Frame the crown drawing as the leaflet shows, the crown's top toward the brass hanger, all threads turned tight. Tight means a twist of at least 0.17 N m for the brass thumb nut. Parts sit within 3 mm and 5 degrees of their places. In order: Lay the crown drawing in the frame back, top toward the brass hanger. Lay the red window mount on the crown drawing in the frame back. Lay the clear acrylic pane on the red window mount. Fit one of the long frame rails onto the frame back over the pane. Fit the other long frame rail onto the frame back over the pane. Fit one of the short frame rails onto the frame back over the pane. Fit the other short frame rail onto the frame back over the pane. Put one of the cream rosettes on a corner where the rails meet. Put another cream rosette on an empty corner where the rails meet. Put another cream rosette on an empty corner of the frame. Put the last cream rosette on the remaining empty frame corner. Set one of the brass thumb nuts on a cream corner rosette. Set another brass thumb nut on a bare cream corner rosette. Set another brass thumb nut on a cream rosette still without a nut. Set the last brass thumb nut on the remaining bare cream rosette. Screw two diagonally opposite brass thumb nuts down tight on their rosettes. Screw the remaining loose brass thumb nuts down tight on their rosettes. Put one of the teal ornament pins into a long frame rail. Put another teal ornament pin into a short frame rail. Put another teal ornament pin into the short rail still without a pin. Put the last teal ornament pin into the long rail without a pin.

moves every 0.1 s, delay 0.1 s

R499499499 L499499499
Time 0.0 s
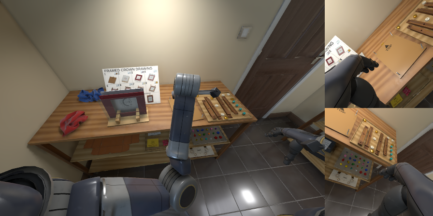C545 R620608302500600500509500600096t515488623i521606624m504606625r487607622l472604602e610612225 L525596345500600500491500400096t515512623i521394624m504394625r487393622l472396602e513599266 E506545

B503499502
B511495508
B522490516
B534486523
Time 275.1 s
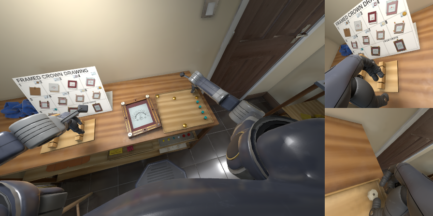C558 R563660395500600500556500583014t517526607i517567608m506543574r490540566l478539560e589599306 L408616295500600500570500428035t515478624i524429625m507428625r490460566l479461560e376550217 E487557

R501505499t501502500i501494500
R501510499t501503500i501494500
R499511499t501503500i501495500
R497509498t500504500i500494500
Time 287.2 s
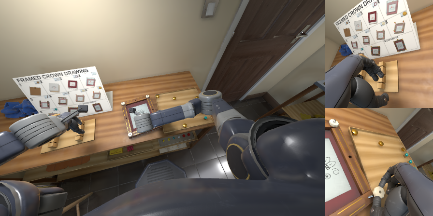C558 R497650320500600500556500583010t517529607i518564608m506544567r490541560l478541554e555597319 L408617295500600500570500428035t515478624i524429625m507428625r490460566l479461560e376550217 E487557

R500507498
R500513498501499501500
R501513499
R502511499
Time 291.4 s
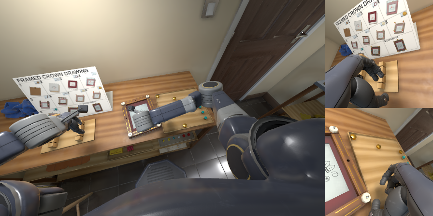C558 R497644319499600501555500583020t517523607i517572608m506543574r490540566l478539560e553589324 L408617295500600500570500428035t515478624i524429625m507428625r490460566l479461560e377550217 E487557

Rt499469512i506528510m500552544
Rt498475505i505519503m501553529
Ri505508500m502539509
Rt499495499i503502499m501519500
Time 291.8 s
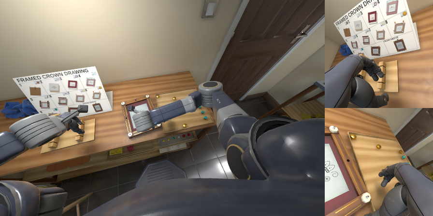C558 R497644319499600501555500583088t516492624i521604625m506588625r490540566l478539560e553589324 L408617295500600500570500428035t515478624i524429625m507428625r490460566l479461560e377550217 E487557

hold
Rm500503500
R503499504500498500500t500512501i500488501m500491500e503493503
R507500511500495500500i500484501m500487500e509482507
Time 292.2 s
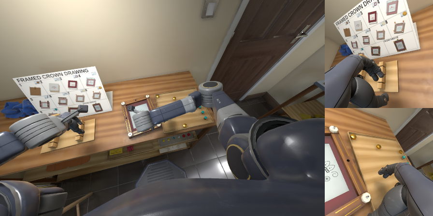C558 R497644319499600501555500583096t515488623i524605624m506606625r490540566l478539560e553589324 L408617295500600500570500428035t515478624i524429625m507428625r490460566l479461560e377550217 E487557

R512500520500492500500t500512501i500485501e519476508
R517500529500488500500t500512500i500487500m500488500e530474506
R520500536500485500500t500513500i500487500m500488500e538474502
R521500539500483500500t500512500i500488500m500488500e542477497
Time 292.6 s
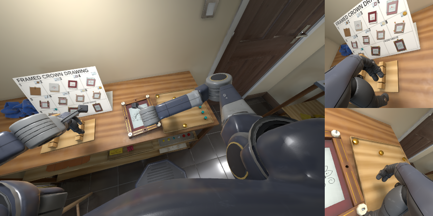C558 R500644326500600500547500588076t515501624i524589625m506594625r490540566l478539560e561579327 L408617295500600500570500428035t515478624i524429625m507428625r490460566l479461560e377550217 E487557

R521500540500482500500t500511500i500490500m500488500e543482492
R521500540500483500500t500510500i500495500m500489500
R521499540500483500500t499500500i500499500m500499500
R521499540500482500500t500504500i499496500m500499500r500501498l501500498
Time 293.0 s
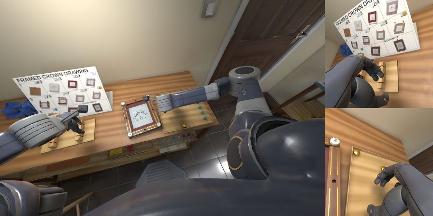C558 R509644346500600500520500598044t515516625i524574625m506577625r490540566l478539560e579571325 L408617295500600500570500428035t515478624i524429625m507428625r490460566l479461560e376550217 E487557

R521500540500483500500i500499500m500498500r500501500l501500500e526481489
R521501539501483500500i500498500r500500499e521482490
R518502536501484501500t500502500i500501500r500500501l500500501
R516503531500486501500t500503500i500499500
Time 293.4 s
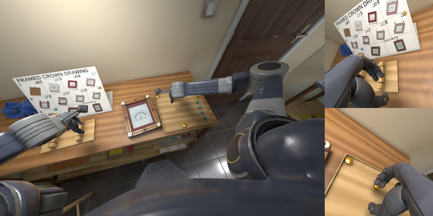C558 R517645362501600500498500600039t515519625i524572625m506575625r490540565l479539559e590563320 L408617295500600500570500428035t515478624i524429625m507428625r490460566l479461560e376550217 E487557

R513505525500489500500t500501500i500501500m500499500
R509507517501492500500
R505508509501495500500i500501500
R502508503
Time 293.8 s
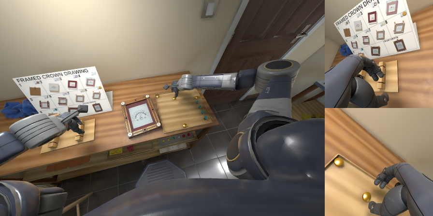C558 R523647375500600500477500597036t515521625i524573625m506573625r490540566l479539560e593561318 L408617295500600500570500428035t515478624i524429625m507428625r490460566l479461560e376550217 E487557

R501506500
R501503499
hold
hold
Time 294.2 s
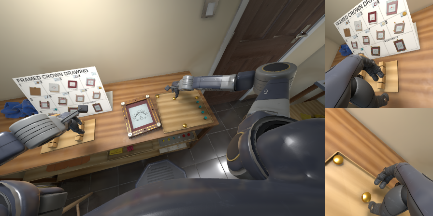C558 R524650376500600500475500597037t515521625i524573625m506573625r490540566l479539560e593563318 L408617295500600500570500428035t515478624i524429625m507428625r490460566l479461560e376550217 E487557

hold
hold
R499499499
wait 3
R501508499500500501500e498503501
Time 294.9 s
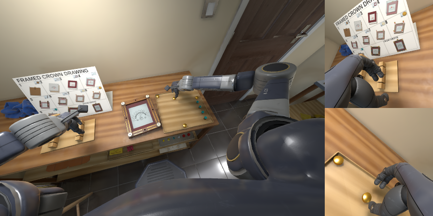C558 R524650376500600500476500597037t515521625i524573625m506573625r490540566l479539560e593563318 L408617295500600500570500428035t515478624i524429625m507428625r490460566l479461560e376550217 E487557

R501518499
R500522499
R500520498
R500516498
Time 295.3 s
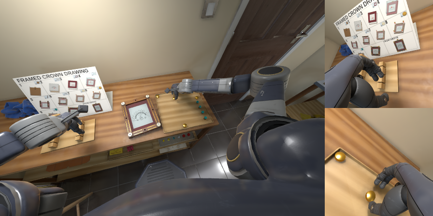C558 R524656376500600500476500597037t515521625i524573625m506573625r490540566l479539560e592567318 L408617295500600500570500428035t515478624i524429625m507428625r490460566l479461560e376550217 E487557

R500511499
R500506499500500500500
hold
hold
